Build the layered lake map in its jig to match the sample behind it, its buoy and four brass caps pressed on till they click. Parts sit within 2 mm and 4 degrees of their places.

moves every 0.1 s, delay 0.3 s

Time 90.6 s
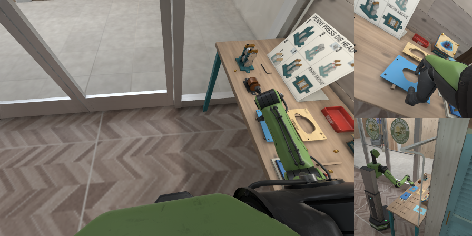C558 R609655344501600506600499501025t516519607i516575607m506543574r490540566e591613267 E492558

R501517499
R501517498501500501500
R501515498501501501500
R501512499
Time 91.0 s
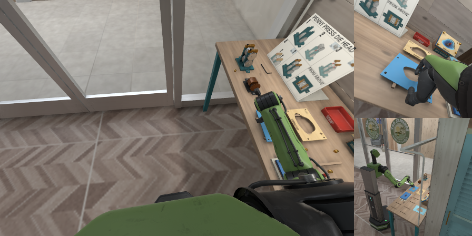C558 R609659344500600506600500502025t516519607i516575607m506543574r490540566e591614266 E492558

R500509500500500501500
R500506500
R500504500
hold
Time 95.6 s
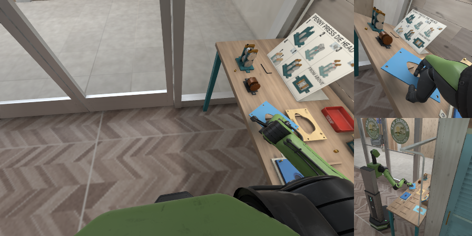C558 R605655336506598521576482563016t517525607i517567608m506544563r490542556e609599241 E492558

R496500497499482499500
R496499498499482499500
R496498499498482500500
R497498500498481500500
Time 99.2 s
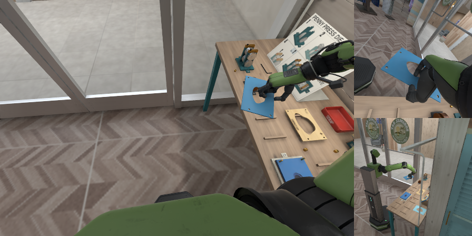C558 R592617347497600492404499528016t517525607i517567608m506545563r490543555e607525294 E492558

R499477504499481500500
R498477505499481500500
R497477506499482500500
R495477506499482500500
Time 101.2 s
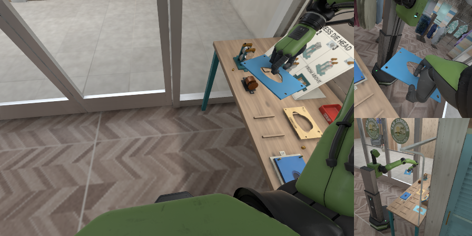C558 R588589353504599489414498449016t517525607i517567608m506545563r490543555e585519310 E492558

R499499499500501500500 B472502427
B472502430
Rt499508497 B474502437
B478501445
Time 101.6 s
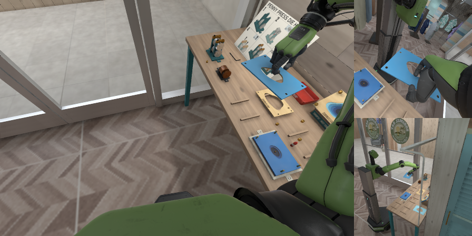C558 R589589354503599490414498449016t517525607i517567608m506545563r490543555e585519311 E492558

B484501458
R497500502500499500500 B489500473
B495500488
R497501503
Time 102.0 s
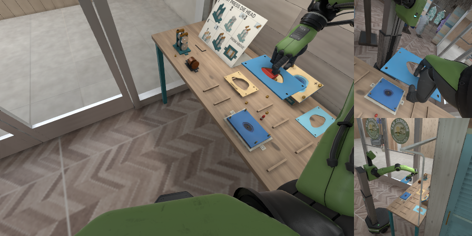C558 R589588354503599490414498450016t516525607i517567608m506545563r490543555e585519312 E492558

hold
hold
hold
hold
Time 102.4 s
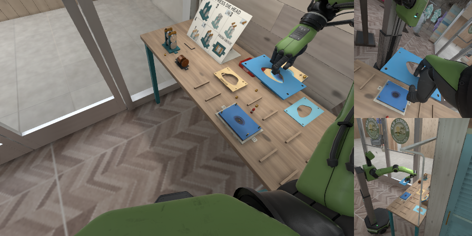C558 R588588354503599490414498449016t516525607i517567607m506545563r490543555e585519311 E492558

R500501500
R499504500e500504500
R499509500e500509500
R500513500e500514500
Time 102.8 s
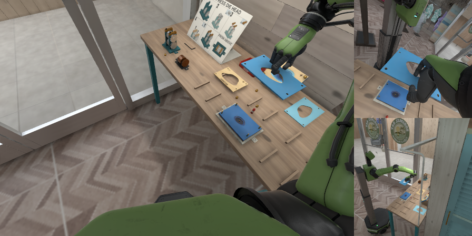C558 R588589354503599490414498449016t516525607i517567607m506545563r490543555e585519311 E492558

R500517500e500518500
R500522500e500522500
R500526500e500524500
R500527500e500524501
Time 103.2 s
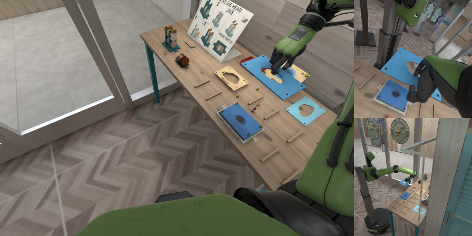C558 R588589354503599490414498449016t516525607i517567607m506545563r490543555e585519311 E492558

R500526500e500523501
R499523500e500522500
R499521500e500522500
R500522500e500522500
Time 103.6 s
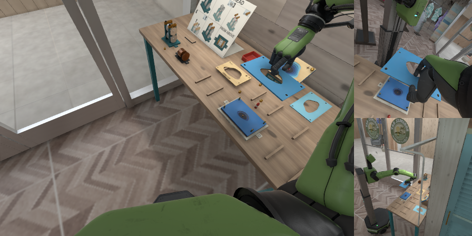C558 R588590353503599490414498449016t516525607i517567607m506545563r490543555e585519311 E492558

R500522500e500522500
R500522500t501508496e500522500
R500522500e500522500
R499522500e500522500
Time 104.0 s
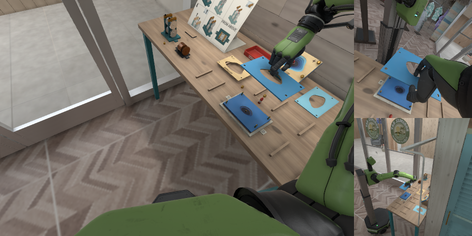C558 R588590354504599490414498449016t516525607i517567607m506545563r490543555e585519311 E492558

R499522500e500522500
R500522500e500522500
R500522500e500522500
R500522500e500522500
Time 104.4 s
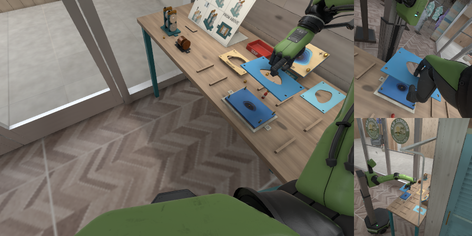C558 R588590353503599490414498449016t516525607i517567607m506545563r490543555e585519311 E492558

R500523500e500522500
R500521500e500522500
R499521500e500522500
R499522500e500522500
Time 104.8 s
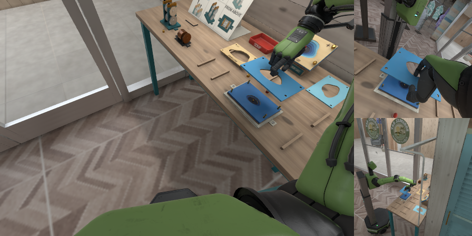C558 R588590353503599490414498449016t516525607i517567607m506545563r490543555e585519311 E492558

R500523500e500523500
R500523500e500523500
R500521500e500522500
R500516500e500520499
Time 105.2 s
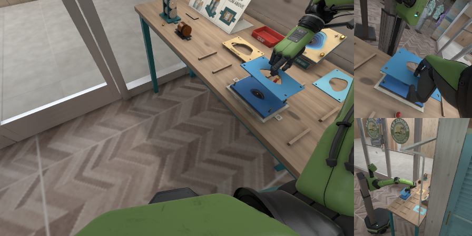C558 R588590353503599490414498449016t516525607i517567607m506545563r490543555e585519311 E492558

R500511500e500515499
R499506500e500508500
hold
hold
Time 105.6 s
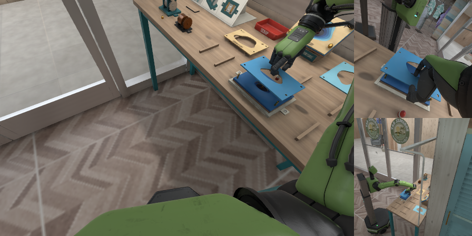C558 R588589353503599490414498449016t516525607i517567607m506545563r490543555e585519311 E492558

hold
hold
R500505501499500499500
R499508502499499498500
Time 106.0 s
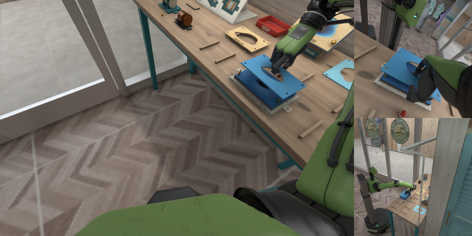C558 R588588354503599490414498449016t516525607i517567607m506545563r490543555e585518311 E492558

R498509502499499498500
R498508502499499498500
hold
hold
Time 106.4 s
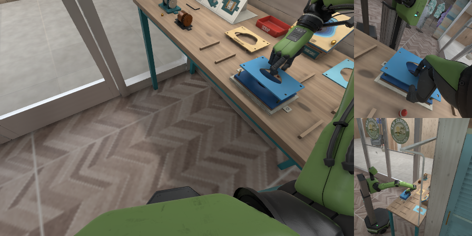C558 R588590354505599489414499449016t516525607i517567607m506545563r490543555e584520312 E492558

R500500500
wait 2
R500501500
R499502500
R499503500500501499500
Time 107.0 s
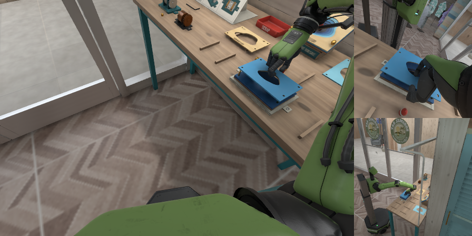C558 R588592355507599488415500448016t516525607i517567607m506545563r490543555e583521313 E492558

R500503500
R500503500500500500500
R500503499
R500503499
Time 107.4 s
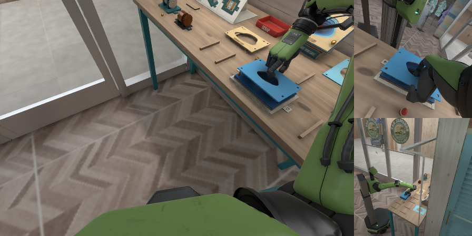C558 R588593355507599488414500449016t516525607i517567607m506545563r490543555e583521313 E492558

R500503500
hold
hold
R499500500500500500500
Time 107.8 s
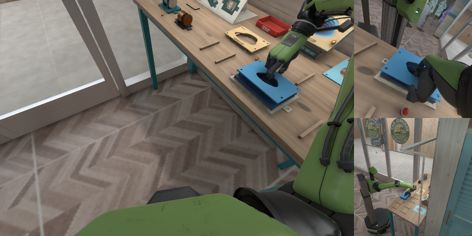C558 R588594355507599488414500448016t516525607i517567607m506545563r490543555e583522314 E492558

hold
hold
R500501500
R500503500
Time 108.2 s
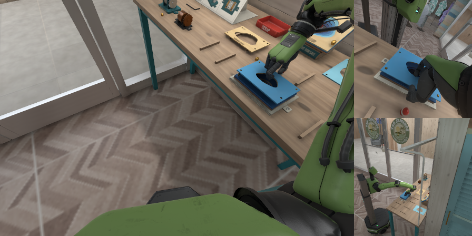C558 R588595355508599489414501448016t516525607i517567607m506545563r490543555e583522314 E492558

R500506499
R500508499500500499500
R500507500
R499505500t501507497i501493498
Rt500502499i500498499
